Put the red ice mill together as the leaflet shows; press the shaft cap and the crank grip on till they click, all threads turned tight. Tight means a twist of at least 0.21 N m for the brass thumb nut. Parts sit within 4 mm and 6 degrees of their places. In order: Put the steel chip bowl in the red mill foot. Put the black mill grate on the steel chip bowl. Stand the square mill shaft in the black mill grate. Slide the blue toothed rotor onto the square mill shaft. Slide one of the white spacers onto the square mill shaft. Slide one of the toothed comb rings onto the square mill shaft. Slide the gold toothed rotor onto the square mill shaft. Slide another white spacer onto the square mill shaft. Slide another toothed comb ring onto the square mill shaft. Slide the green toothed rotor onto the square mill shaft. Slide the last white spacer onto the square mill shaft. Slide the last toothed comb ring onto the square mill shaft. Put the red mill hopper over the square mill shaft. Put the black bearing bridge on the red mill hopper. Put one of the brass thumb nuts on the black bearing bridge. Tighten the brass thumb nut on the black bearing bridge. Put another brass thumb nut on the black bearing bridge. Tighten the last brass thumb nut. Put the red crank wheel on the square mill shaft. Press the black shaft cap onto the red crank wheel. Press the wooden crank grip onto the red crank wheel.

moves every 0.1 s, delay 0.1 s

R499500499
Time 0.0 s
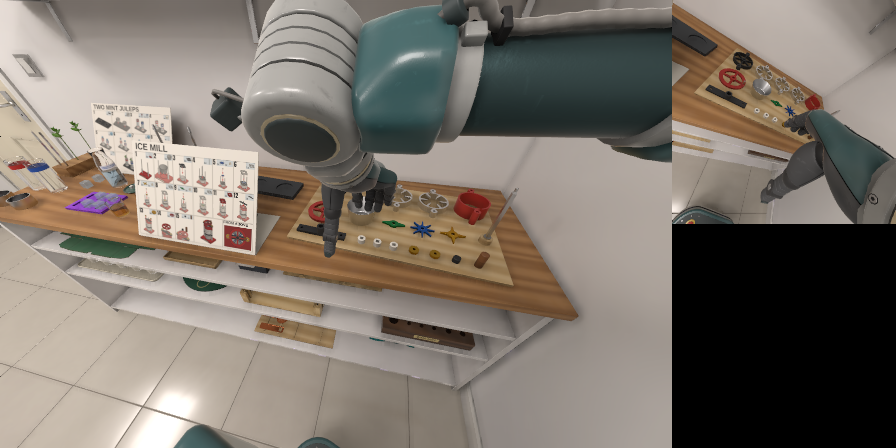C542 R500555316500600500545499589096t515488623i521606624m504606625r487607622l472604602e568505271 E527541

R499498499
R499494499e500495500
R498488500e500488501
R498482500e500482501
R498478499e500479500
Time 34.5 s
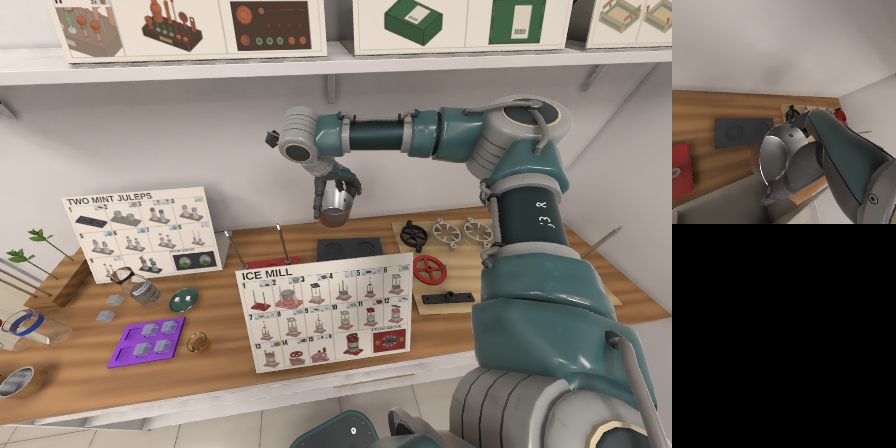C546 R490593361501599484557512581096t515487622i521605625m504594626r488592621l472606600e555535328 E477546

R444489490500491500500e453494506
R444489490500491501500e453494503
R444492490500491501500e453496501
R445495491500492501500e453499499
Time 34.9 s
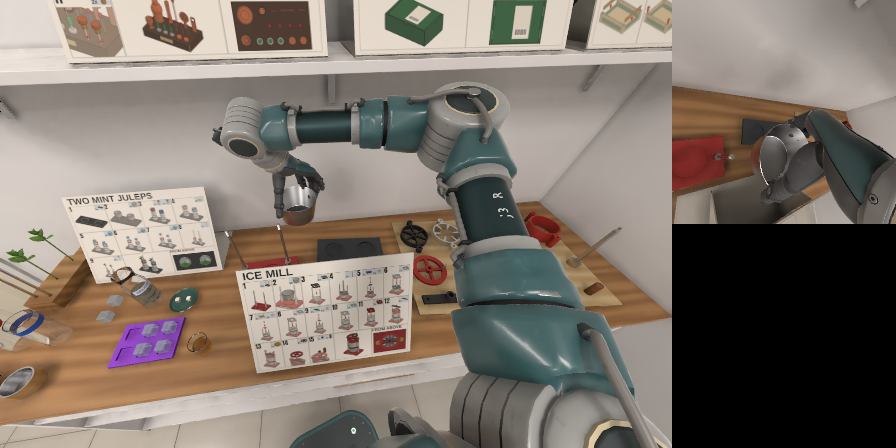C546 R467588358503599484547512588096t515487622i521605625m504594626r488592621l472606600e536532330 E477546

R448503491500492500500e454503497
R453512491500493500500
R463523493501495500500
R473530495501496501500
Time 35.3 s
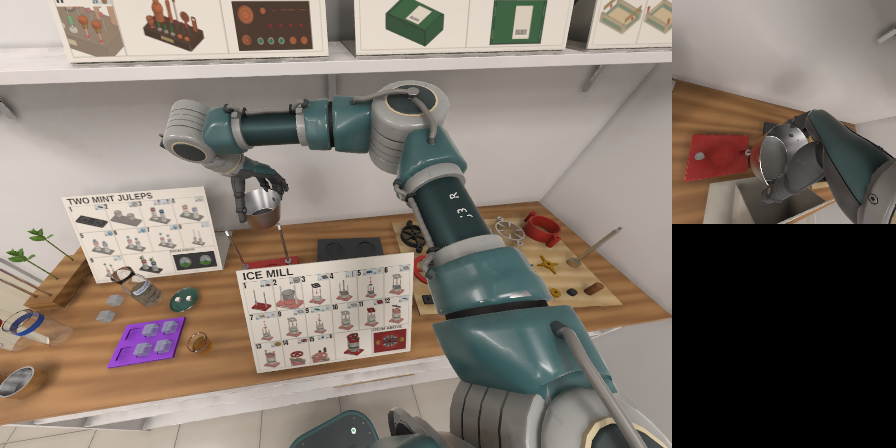C546 R446589355505599484536513592096t515487622i521605625m504594626r488592621l472606600e517533329 E477546

R484535496
R492536497500499501500
R497536498e493517501
R499535498
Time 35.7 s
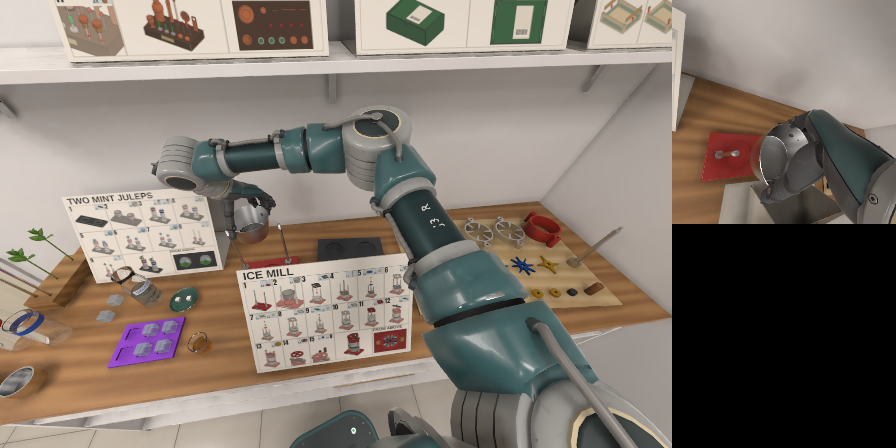C546 R438603354505599485533512594096t515487622i521605625m504594626r488592621l472606600e510541329 E477546

R499533497
R499533498
R500534498t501534505i499487503m500490499
R500534498
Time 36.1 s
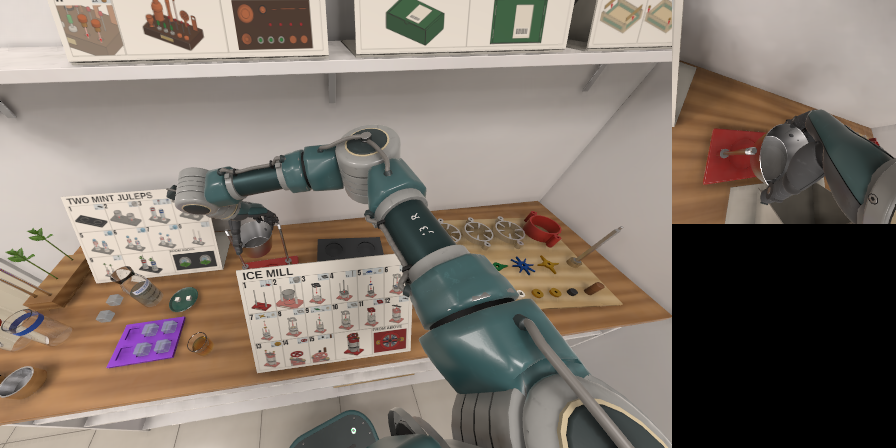C546 R438617353505599485533513594096t515487622i521605625m504594626r488592621l472606600e508548329 E477546

R500534498
R499534498e494519498
R499534498e493518497
R499532498e493519497
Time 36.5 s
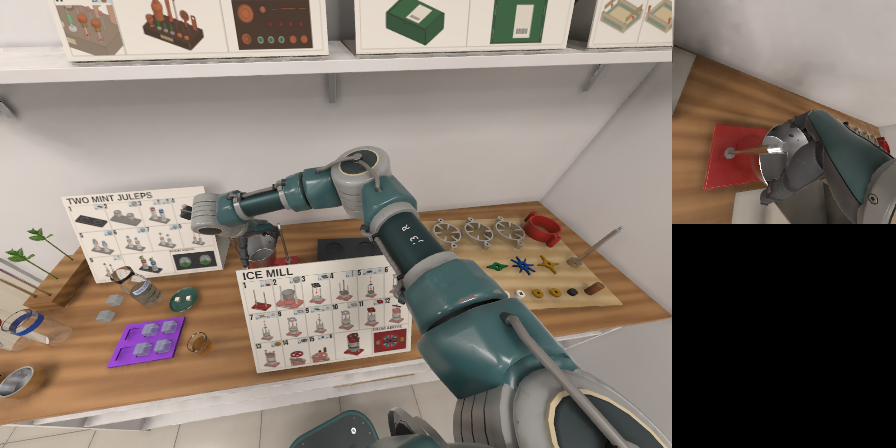C546 R438632353505599485533513594096t515486622i521605625m504594626r488592621l472606600e506556329 E477546

R500528499e494518497
R500525499e495515496
R499513499
hold
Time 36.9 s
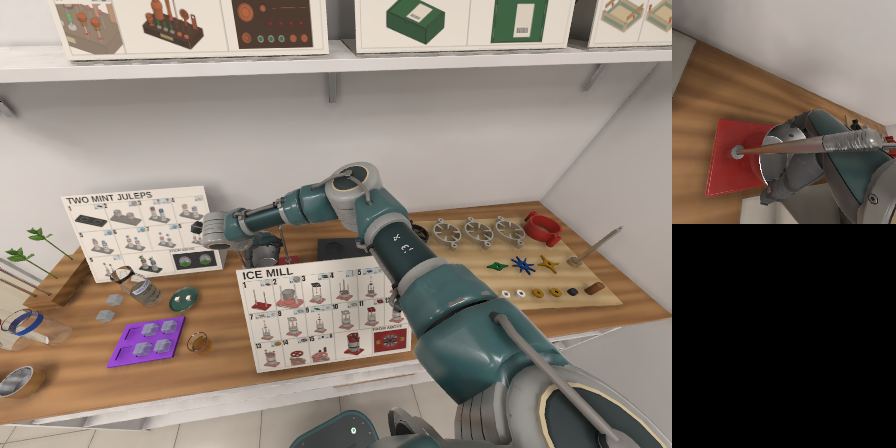C547 R438645353505599485533513594096t515486622i521605625m504594626r488592621l472606600e504563328 E477546

R500499498
hold
R500499499
hold
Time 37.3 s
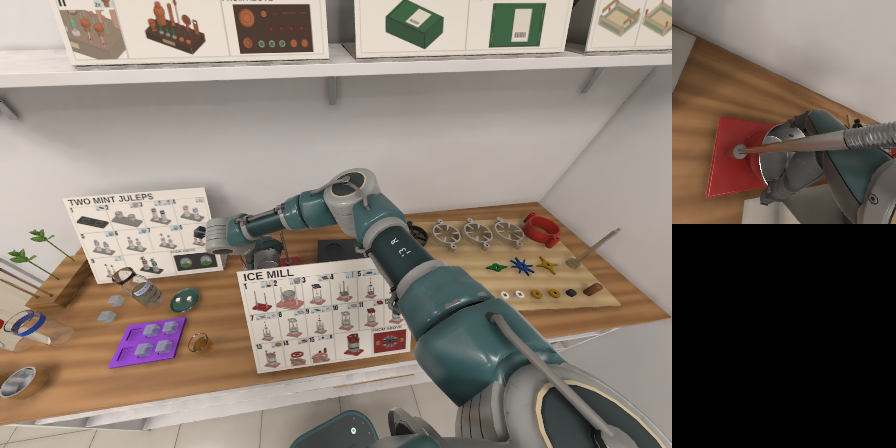C546 R438647353505599485533513594096t515486622i521605625m504594626r488592621l472606600e504565328 E477546

hold
hold
R500504502501500500500
R501510505502500500500
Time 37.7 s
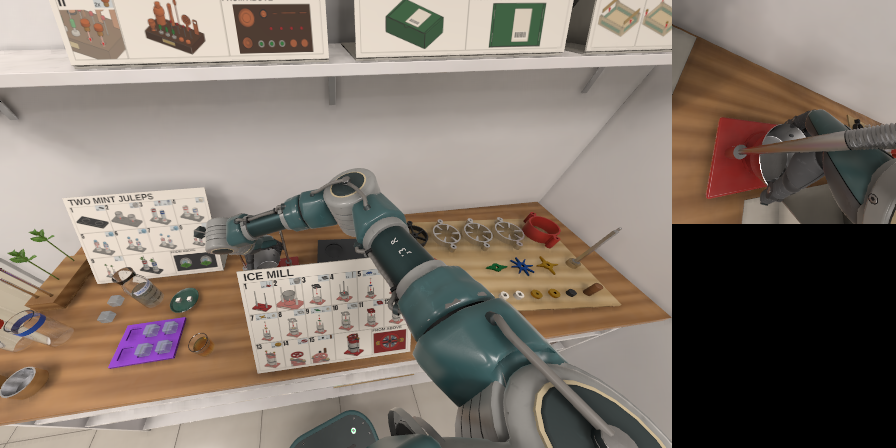C546 R438647353505599485533513594096t515486622i521605625m504594626r488592621l472606600e504565328 E477546

R501514504502500500500
R501515502
R500514500501500500500
R500511499
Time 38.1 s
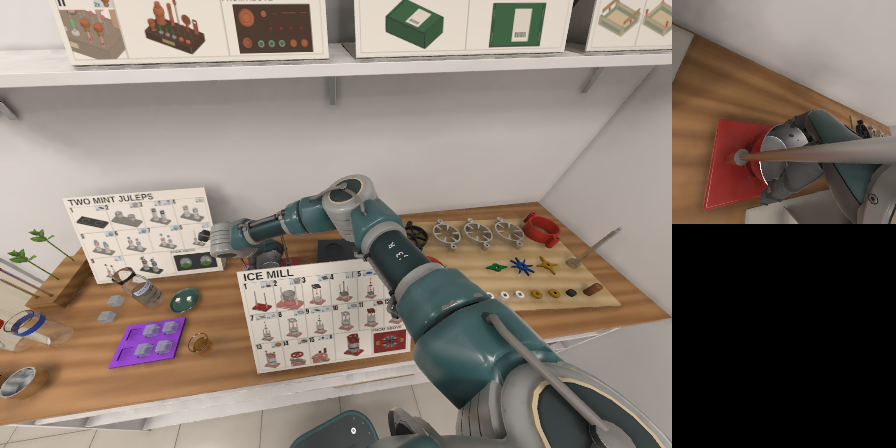C546 R438653355505599487532511594096t515486622i521605625m504594626r488592621l472606600e503568327 E477546

R500506498
R500502499
hold
hold
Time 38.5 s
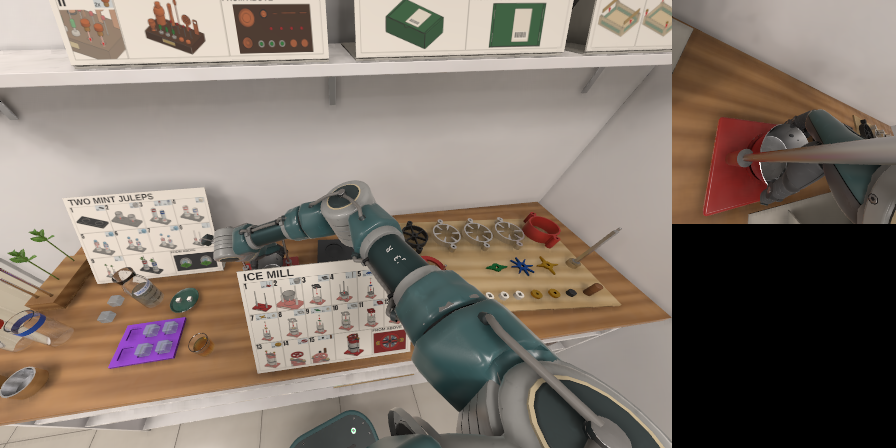C546 R439656356505599488532510594096t515486622i521605625m504594626r488592621l472606600e503571326 E477546

hold
R499500498
R499503499
R500505499
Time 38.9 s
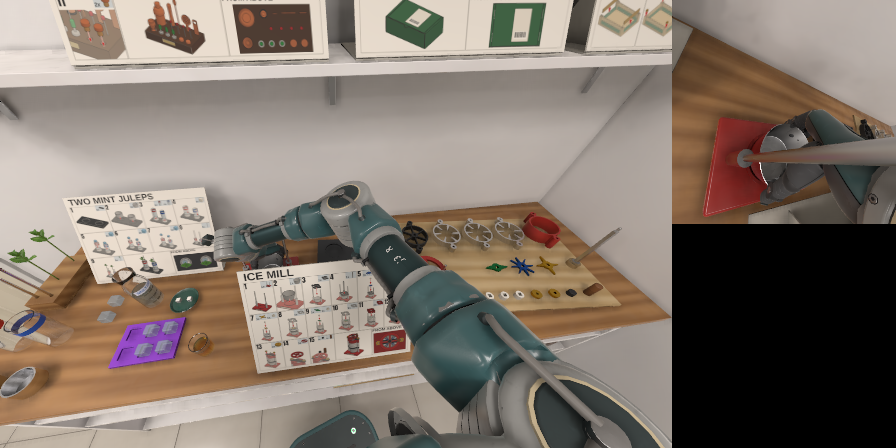C546 R438656355505599488532510594096t515486622i521605625m504594626r488592621l472606600e503571326 E477546

R500504499i499488503
R500502498
hold
hold
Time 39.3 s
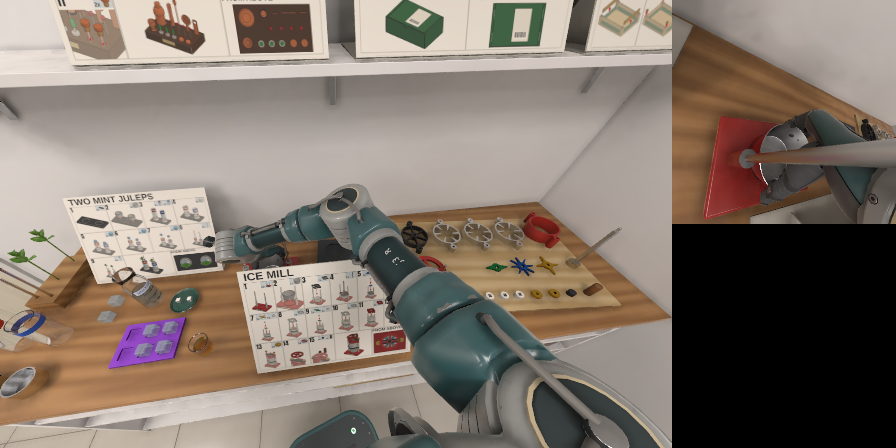C546 R438658356505599488532510594096t515486622i521605625m504594626r488592621l472606600e502572326 E477546

hold
hold
hold
R500499500
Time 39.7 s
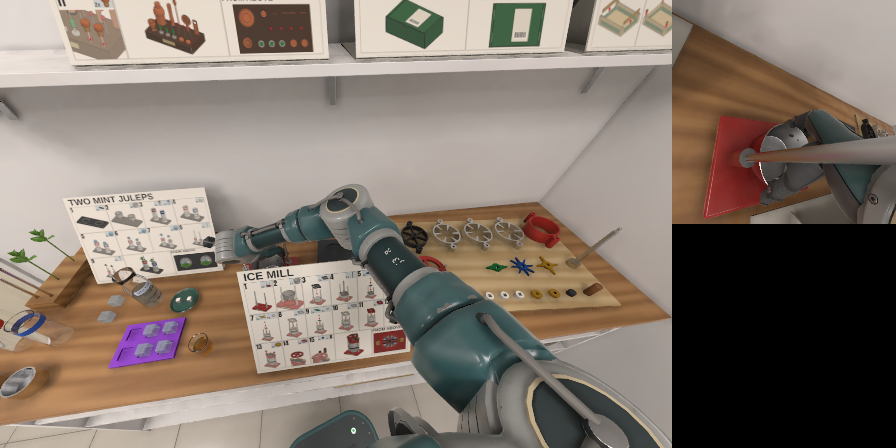C546 R439658355505599488532510594096t515486622i521605625m504594626r488592621l472606600e502572326 E477546

hold
hold
hold
R500500498t501517504i499494502m500495500
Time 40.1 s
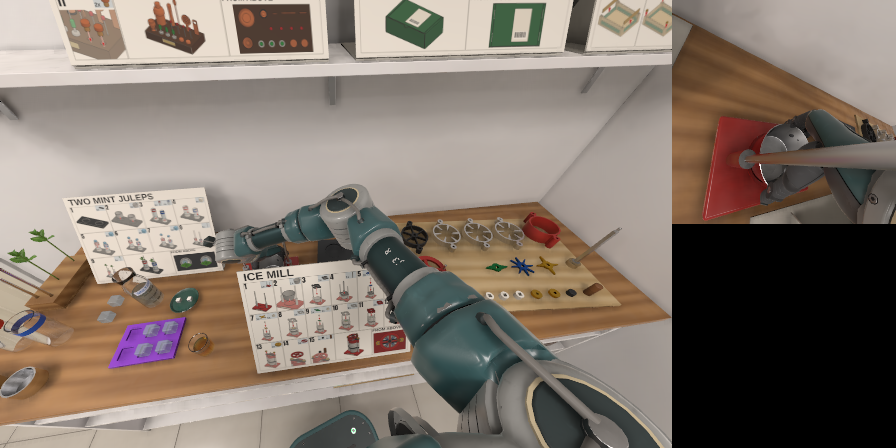C546 R439658356505599488532510594096t515486622i521605625m504594626r488592621l472606600e502572326 E477546

Rt500499500i500501500m500499500
Rm500501500r500501500l500501499
Rt499498499i500501499m500501500r500502500l500502499
Rt499499499i500502499m500502500r500503500l500503498
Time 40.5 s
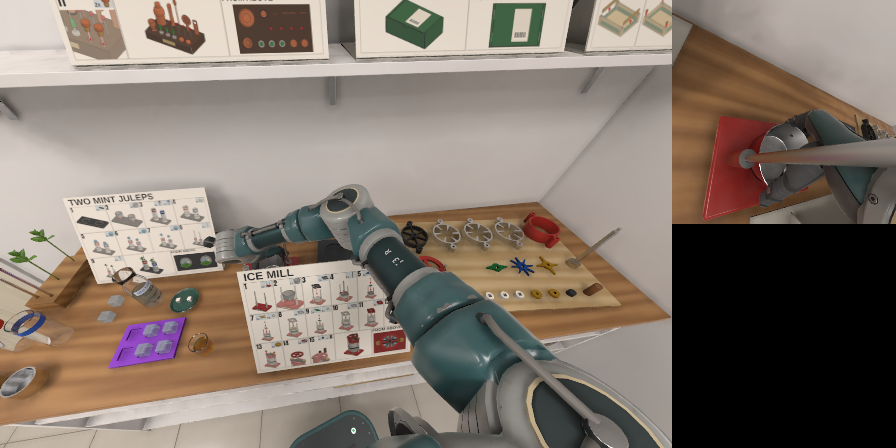C546 R439658356505599488532510594096t515484621i521606624m503596626r488592621l472606600e502572326 E477546

Rt500497498i500503498m500503500r500504500l500503498
Rt500493496i500512494m500512499r500511500l500507495
Rt500494496i500514493m500515496r500514498l500505497
Rt502498498i500512493r500515496l500502499
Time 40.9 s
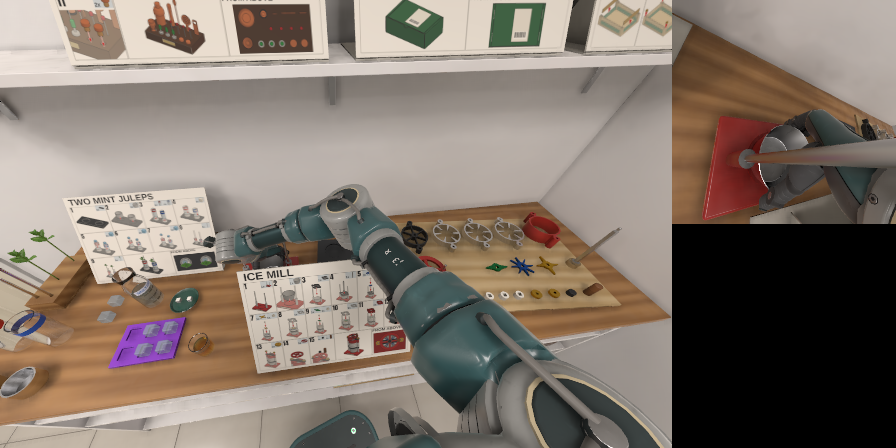C546 R439658356505599488532510594096t515479619i521607624m503601626r488598622l472611597e502572326 E477546

Rt503501500i500504497l500498502
Rt500505503i500501499m501502499l500497503
hold
hold
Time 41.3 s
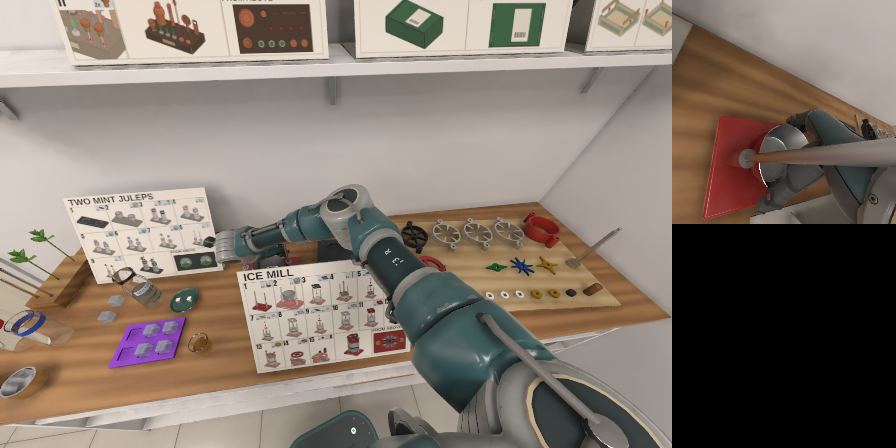C546 R439658356505599488532510594096t517479619i521612621m504612622r488613618l472612597e502572326 E477546

Rt499501500
hold
hold
hold
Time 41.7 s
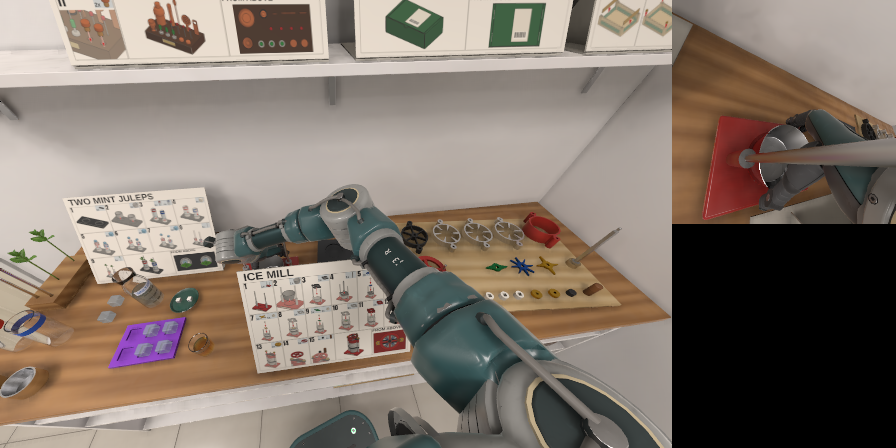C546 R439658356505599488532510594096t515481620i521611622m504613622r488613618l472611598e502572326 E477546

hold
R499493499
R499483499e500488503
R500469499
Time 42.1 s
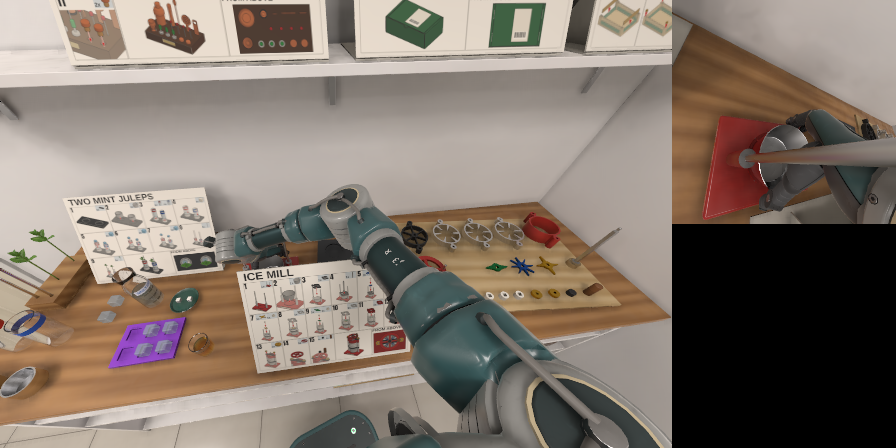C546 R439658356505599488532510594096t515481619i521611622m504613622r488613618l472611598e503572326 E477546

R500457498
R499449498500500499500
R499447498e505469504
R499447499
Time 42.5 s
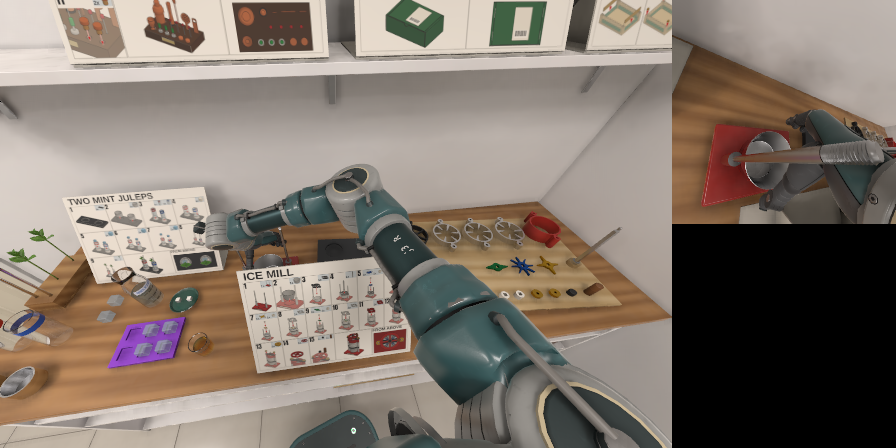C546 R438641355505599488533510594096t515481619i521611622m504613622r488613618l472611598e505562328 E477546

R500447499
R501448499
R503448499500499500500e508470500
R514455504501497500500e519472502
